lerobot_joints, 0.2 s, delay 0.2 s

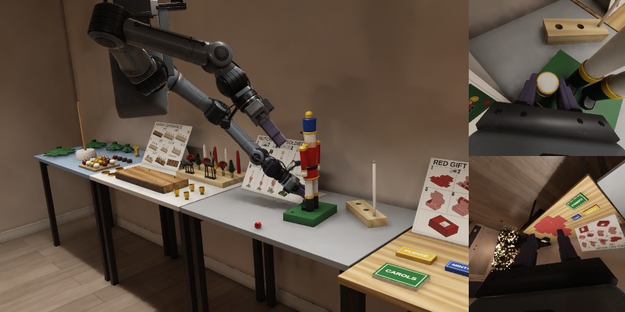R joints 29 121 -44 125 -41 -14 115, 399 -594 1269, 54 -31 -78, 17 95 -26, 41. L joints 50 16 -106 44 6 -16 -88, 664 126 846, 73 -22 -64, -29 -96 0, 39. Torso joints 610. Base. Camera 156 -1805 1532, 9 97 -23, 99 -11 -7
{"right_j1.pos": 29.3, "right_j2.pos": 121.0, "right_j3.pos": -43.5, "right_j4.pos": 124.5, "right_j5.pos": -41.3, "right_j6.pos": -13.6, "right_j7.pos": 115.0, "right_grip.pos": 44, "left_j1.pos": 50.4, "left_j2.pos": 15.8, "left_j3.pos": -105.9, "left_j4.pos": 44.2, "left_j5.pos": 6.2, "left_j6.pos": -15.8, "left_j7.pos": -88.4, "left_grip.pos": 41, "t1.pos": 610.3, "forward.pos": 0.0, "left.pos": 0.0, "turn_left.pos": 0.0}

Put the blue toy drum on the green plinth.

{"right_j1.pos": 29.3, "right_j2.pos": 121.0, "right_j3.pos": -43.5, "right_j4.pos": 124.5, "right_j5.pos": -41.3, "right_j6.pos": -13.6, "right_j7.pos": 115.0, "right_grip.pos": 44, "left_j1.pos": 49.3, "left_j2.pos": 13.9, "left_j3.pos": -105.9, "left_j4.pos": 40.3, "left_j5.pos": 6.8, "left_j6.pos": -14.0, "left_j7.pos": -88.2, "left_grip.pos": 30, "t1.pos": 610.3, "forward.pos": 0.0, "left.pos": 0.0, "turn_left.pos": 0.0}
